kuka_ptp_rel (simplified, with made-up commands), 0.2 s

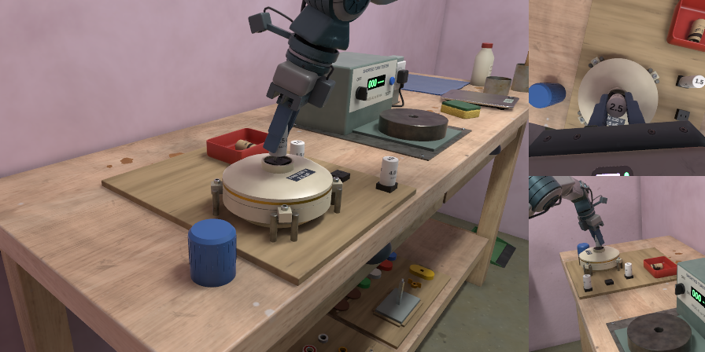R joints 31 50 76 96 -67 64 -123, 636 141 128, 34 2 -94, 5 -100 0, 26. Torso joints 496. Camera 393 718 334, 38 -84 -39, -91 -42 2

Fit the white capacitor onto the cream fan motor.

PTP_REL {A1 -0.01, A2 0.96, A3 0.18, A4 0.26, A5 -1.15, A6 0.09, A7 0.62}
GRIP(16.1)
